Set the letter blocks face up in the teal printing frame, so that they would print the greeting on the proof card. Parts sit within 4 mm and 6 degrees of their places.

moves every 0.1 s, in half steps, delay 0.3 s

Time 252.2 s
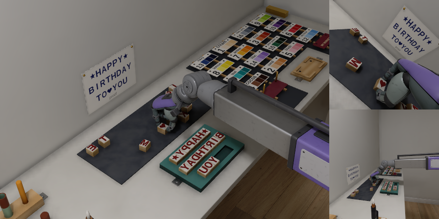C540 R486730507500600500418500558009t515526622i516566623m506534582r492530574l483531566e527677475

R519448487m500499496r500499496
R545454466500502500500m500499496r500499496l500500498
R570468445500504500500m500499496r500499496l501501498
R585482431
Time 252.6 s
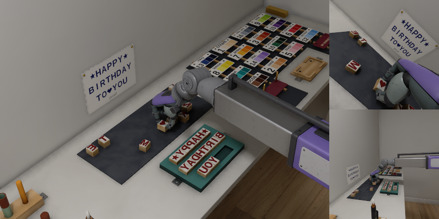C540 R486724507500600500418500558008t515526622i516566623m507533578r492529570l484530561e528671474

R590492427500504500500m500500497r500500496l500501498
R594498425498506499500
R594500425498506499500m500500497
R591500425498506499500
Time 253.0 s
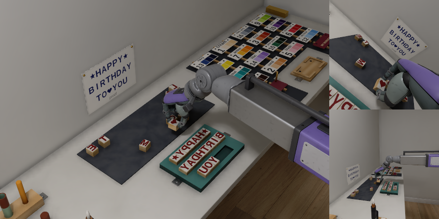C540 R499719496500600501419499559008t515526622i516566622m507532574r492528567l484531558e542668461

R585504431
R576508439500504500500
R559510454
R538512471
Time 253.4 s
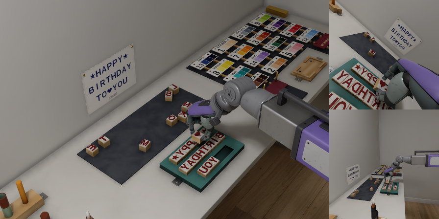C540 R516719482500600500422500562008t515526622i516566622m507532571r492528565l483531556e558668446

R519510484498500499500
hold
hold
hold
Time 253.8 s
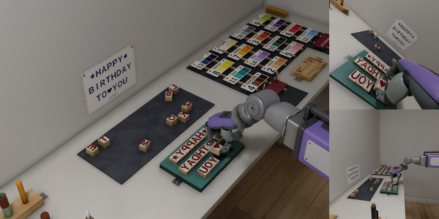C540 R527721474500600501423499563008t515526622i516566622m507532570r492528565l483531556e566670438

R502510501
R502522501
R502526501
R502522501
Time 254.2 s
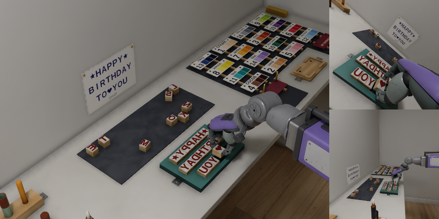C540 R527722473500600500423500563008t515526622i516566622m507532570r492528565l483531556e566670438

R501516498
R501514498500502500500
hold
hold
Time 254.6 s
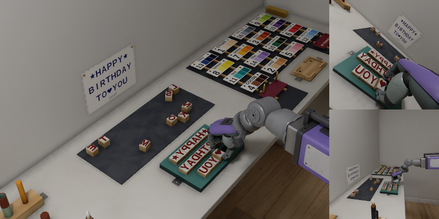C540 R527727473500600500423500563008t515526622i516566622m507532570r492528565l483531556e566674439

hold
R500504497t502510497i501491498
R500506497t500503499i500497499
Rt500499500i500501500r500500501
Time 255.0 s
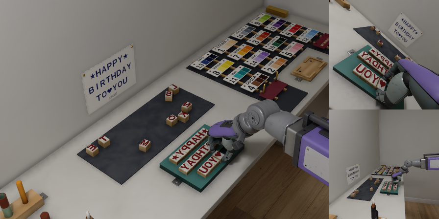C540 R527728473500600500423500564008t515526622i516566623m507532570r492528565l483531556e566675438

R500502500r499500500
Rt500499500r500500499
Rt500498500i500501500r500500499
R504500498t500497500
R505500496i500502500
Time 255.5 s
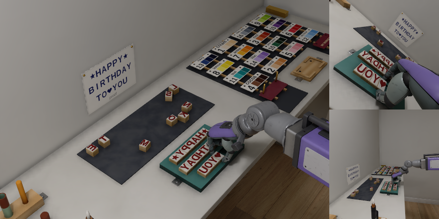C540 R527729473500600500423500564010t515525622i516568623m507532570r492528565l483531556e566676438

R505498496i500501500
R504496498t500497501
R504486498i500499500
R502474501t501500500
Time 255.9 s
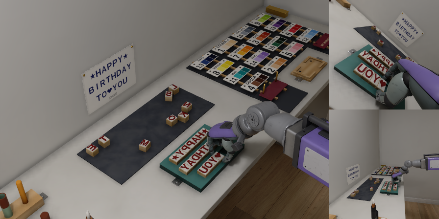C540 R527729473500600500423500564012t515524622i516570623m507532570r492528565l483531556e566676438

R493464510500510500500t500501500
R484462523500522500500t500500499i500501500m500500503r500500503l500500502
R470470538500540500500m500501506l500500505
R462482552500554500500i500502500m500500509r499502509l499500510
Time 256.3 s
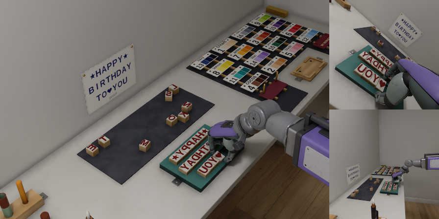C540 R527726473500600500423500564014t515522622i516570623m507532570r492528565l483531556e566673438

R454492560500564500500m500503510l500500506
R451496564502568501500t500501500i499502500m500503508r500501505l500501508
R451498564502568501500m500502504r500501503l500501506
R450498565503570500500m500501503r500501503
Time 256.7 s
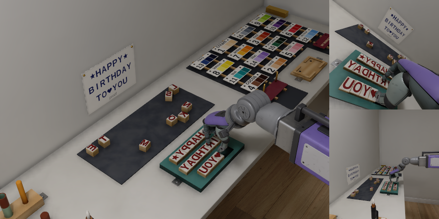C540 R521721480500600499444501583015t515521621i516571623m507532577r492529571l482531563e554669441

R451500564501568498500m499501503
R449500564501568498500r500501501l500501502
R451500564500568500500m500501502
R451498564500568500500m500501502
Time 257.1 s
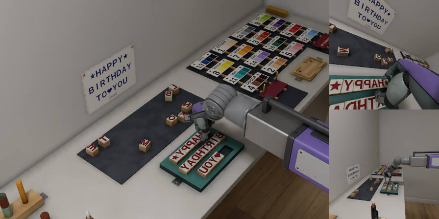C540 R512721492500600500486500599016t515522621i515573623m507535584r492531577l482532569e535670449

R453500565500568500500
R454502563501566498500
R457506555501560498500
R463508547500552500500
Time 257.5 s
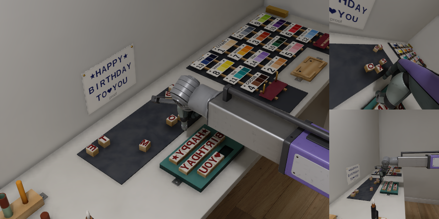C540 R502721505500600499531501595017t515522621i515573623m506536586r492532578l482532570e513670462

R474510533502536501500
R485508521502522501500
R493506510500510500500
hold
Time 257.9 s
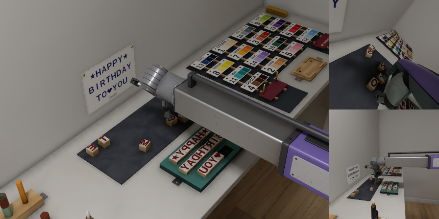C540 R494722515500600499564500577017t515522621i515573623m506536587r492532578l482532570e497671476

hold
hold
R503510500
R503524500500498500500
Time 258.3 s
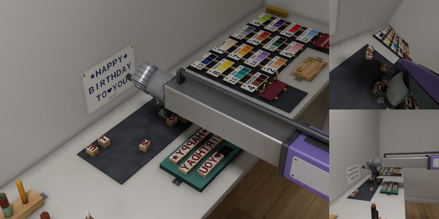C540 R492724517500600500569500572017t515522621i515573623m506536587r492532578l482532570e494672478

R502530501
R500524500
R501514498
hold
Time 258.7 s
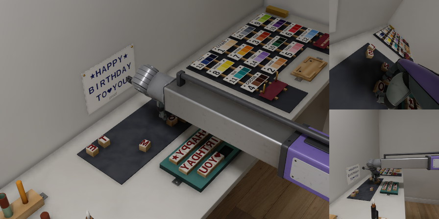C540 R492728517500600500569500573017t515522621i515573623m506536587r492532578l482532570e495676478

hold
hold
R502498501t500501500
Rt500504500i500497500
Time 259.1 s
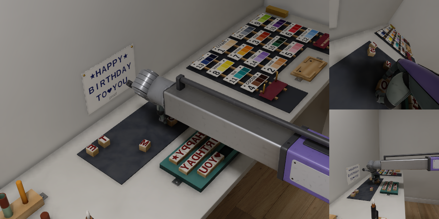C540 R492730517500600500569500573017t515522621i515573623m506536587r492532578l482532570e494677478

hold
Rt500504500
Rt500503500i500497500
Rt500503500
Rt499500500i500499500
Rt500503500i501497500m500500499
Rt500507498i501493499m500499496r500499496l501499497
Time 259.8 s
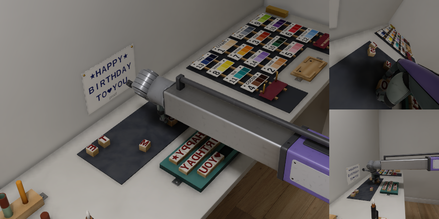C540 R492730517500600500569500573011t515527622i515570623m506536587r492532578l482532570e494677478

Rt501511497i501489498m500498496l502499496
R503496500m500498496r500499496
R503488500t501512497i501488498m500498496r500499496l502499496
R503478500m500498496r500499496l501499496
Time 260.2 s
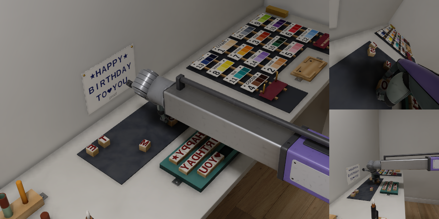C540 R492730517500600500569500573009t515528622i515569623m506535584r492531576l482531568e494677478

R505460496500496500500i502489498m500499496r500499496
R511448491500488500500m500499496r500499496l501499496
R526450474500470500500m500499496r500499496
R542464456502452501500m500499496r500499496l501500497
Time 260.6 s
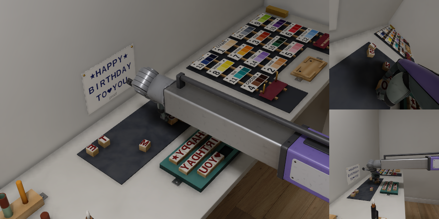C540 R492726517500600500568500573007t515528622i515568623m506533580r492530572l483530563e495674477

R554482443502438501500m500499496r500499496
R559490439500432500500m500499496r500499496
R558496441500430500500m500500496r500500496l500501499
R558496441500430500500
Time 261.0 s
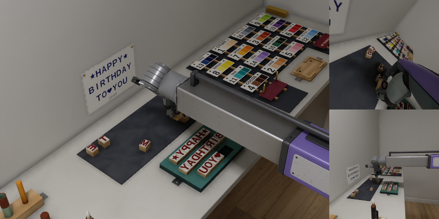C540 R499719510500600500546500589007t515528622i516568623m507532575r492529568l484530559e508668467

R558498441499430502500
R559498439499430502500m500500498r499500497l500501499
R559498439500430500500
R559498439500432500500
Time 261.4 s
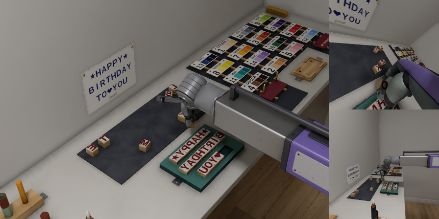C540 R509719499500600500501500600007t515528622i516568623m507532571r492529565l483531557e531668453

R558500441500430500500
R557502442499432502500
R553504447499438502500
R546508454500446500500
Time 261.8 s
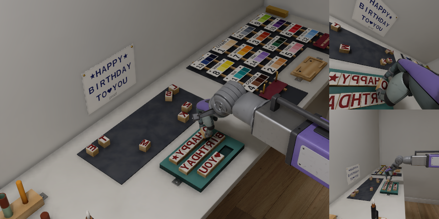C540 R520719487500600500456500590007t515528622i516568623m507532570r492528564l483531556e552668444

R534510468498460499500
R521512478498474499500
hold
Rt502512496
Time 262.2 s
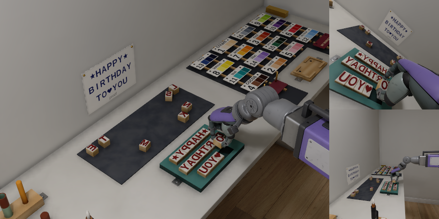C540 R529720478500600501427499568007t515528622i516568623m507532570r492528564l483531556e566669441

hold
hold
R504510498
R505522496500498500500
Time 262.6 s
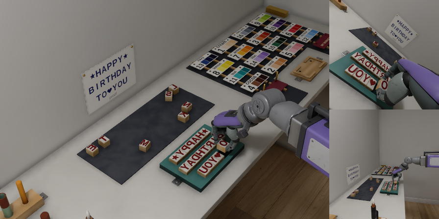C540 R530721477500600500423500564007t516529622i516569623m507532570r492528564l483531556e568670441

R504526498
R503522500
R500518500
R500514497
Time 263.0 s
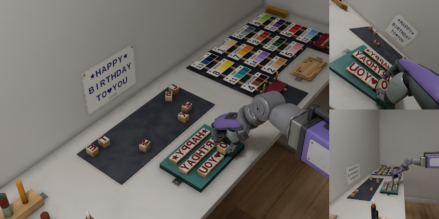C540 R530725476500600500423500564007t516529621i516569623m507532570r492528564l483531556e568673441

hold
R501502498
hold
hold
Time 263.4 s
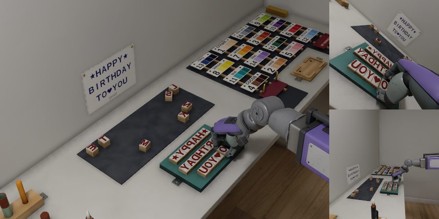C540 R530728476500600500423500564007t516529621i516569623m507532570r492528564l483531556e568675441

R501502498t500505498i500494499r500500499
R500506497t500501500i500501500r501500500
Rt500499500r499500500
Rr499500500
Rt500499500i501500500
Rt500498500i500501500m500500501r500500501l500500501
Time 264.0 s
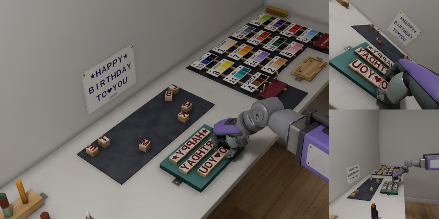C540 R530729476500600500423500564008t516528621i515570623m507532570r492529564l483531556e568676441

Rt500497500i500502500
hold
R503498500i500501500
R503494500t500498500i500499500m500500505r500500503l500499504
R503484500t500498500i500499500m500502511r500500505l501499507
R497472500i499500500m500503508r500502508l500500506
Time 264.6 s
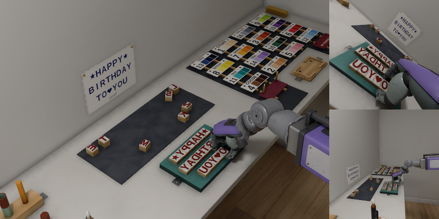C540 R530729476500600500423500564013t516525622i516573623m507532571r492528565l482531557e568676440

R480464503m500501505r500502506l500501509
R457460508m500501503r500502505
R423470514500502500500m500501503l500501505
R397486519m500503505r500501503
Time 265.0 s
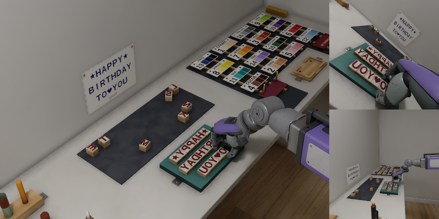C540 R530725476500600500423500564015t515523621i515572623m507534579r492529572l482531563e567673441

R380496522m500501503l500501502
R375498523499502502500m499501503l500501502
R372498523m499501502l500501502
R375498523m500501502
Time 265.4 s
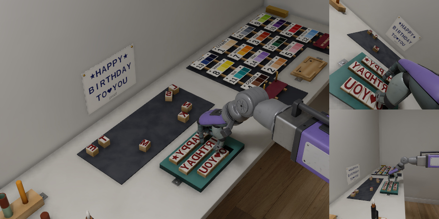C540 R514721479501600500424500564016t515523621i515573623m507536584r492531577l482531569e551670445

R375498523502502501500
R375498523m500500501
R375498523
R376498524
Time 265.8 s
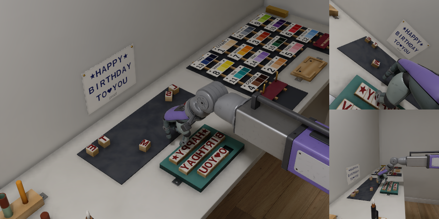C540 R490721483501600499424501565017t515523621i515573623m506536586r492531578l482532570e528669451

R375498523500502503500
R376500521
R389502520
R404506519502502501500
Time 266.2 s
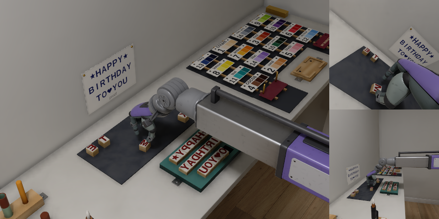C540 R465721488501600500425501566017t515523621i515573623m506536587r492531578l482532570e505670457

R433510513
R461512506
R486508502
hold
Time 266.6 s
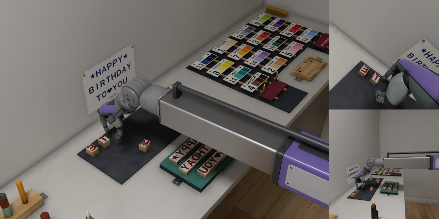C540 R444722491501600500426501567017t515523621i515573623m506536587r492531578l482532570e486671461

hold
hold
hold
hold
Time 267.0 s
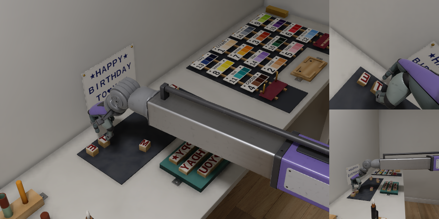C540 R440724492500600500426500567017t515523621i515573623m506536587r492531578l482532570e484672461

R503496502
hold
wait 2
R503510500
R504524501
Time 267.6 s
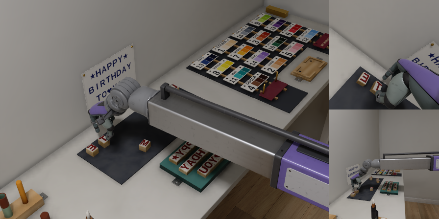C540 R440724492500600500426500567017t515523621i515573623m506536587r492531578l482532570e484672461

R504530501
R504524501
R503514500
hold
hold
